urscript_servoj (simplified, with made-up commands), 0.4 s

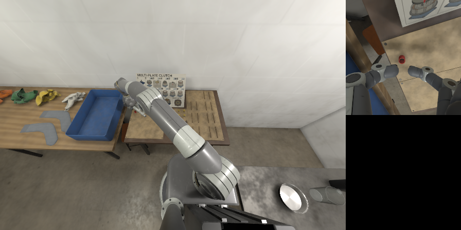R joints -44 72 0 46 -20 73 134, 595 514 50, -1 -1 -100, -34 -94 1, 17, tips 0 -21 158, 30 124 157, 0 19 160, -30 125 157. Torso joints 844. Camera 11 160 874, 55 1 -84, 3 -100 0
servoj([-0.7693, 1.2649, -0.0086, 0.8103, -0.3452, 1.2692, 2.3308])
rq_move(226)
set_thumb([0.000, -0.021, 0.158])
set_index([0.030, 0.124, 0.157])
set_middle([0.000, 0.019, 0.160])
set_ring([-0.030, 0.125, 0.157])
set_torso([0.844])

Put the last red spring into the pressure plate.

servoj([-0.7654, 1.2590, -0.0049, 0.8342, -0.3337, 1.2264, 2.3424])
set_ring([-0.030, 0.125, 0.156])
